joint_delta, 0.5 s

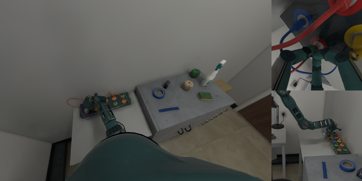R joints -18 25 69 -134 47 -23, 550 296 73, -2 54 -84, -83 -49 -29, 0, tips 0 -12 154, 0 0 147, -11 6 154. Torso joints 723. Base. Camera 101 -17 811, 59 -14 -79, -23 -97 0

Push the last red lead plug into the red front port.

R502499494504497494500t500506497i503501501m506496497 B500500500
